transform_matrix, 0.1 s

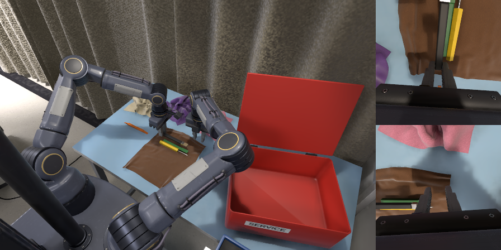R 550 -112 64, 0 -1 -100, 12 -99 1, 27. L 498 54 50, 0 0 -100, -100 -2 0, 13. Base. Camera -66 -451 868, 59 38 -72, 54 -84 0
right matrix: 0.993 0.115 -0.002 0.550 0.115 -0.993 -0.008 -0.112 -0.003 0.007 -1.000 0.064; gripper: 0.027
left matrix: 0.022 -1.000 -0.005 0.498 -1.000 -0.022 0.001 0.054 -0.001 0.005 -1.000 0.050; gripper: 0.013
base: 0.000 0.000 0.000

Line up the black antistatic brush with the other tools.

right matrix: 1.000 0.026 0.001 0.554 0.026 -1.000 -0.005 -0.117 0.001 0.005 -1.000 0.063
left matrix: 0.014 -1.000 -0.006 0.494 -1.000 -0.014 0.000 0.045 0.000 0.006 -1.000 0.049; gripper: 0.009
